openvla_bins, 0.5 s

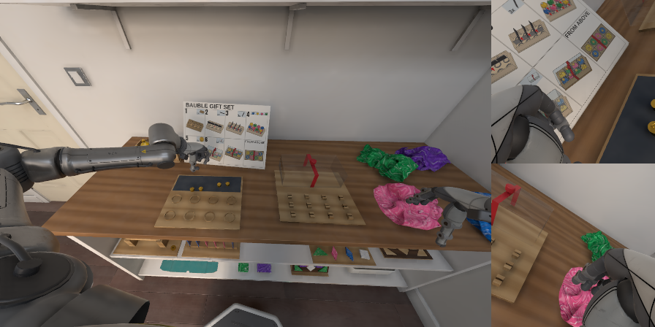R 491 152 448, 0 74 67, 24 -65 72, 104, tips 9 -10 133, 25 112 135, 6 113 135, -11 113 131. L -198 13 733, 0 74 67, -57 55 -61, 15, tips 16 -29 122, 18 -73 123, 7 -47 80, -11 -44 71. Base. Head 14 42. Camera 1373, 0 -74 -67

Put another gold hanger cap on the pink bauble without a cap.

128 128 128 128 128 128 255 128 128 128 128 128 128 128 128 128 128 128 128 201 165 112 128 131 130 35 128 128 128 128 128 128 128 128 128 128 128 128 128 128 128 128 128
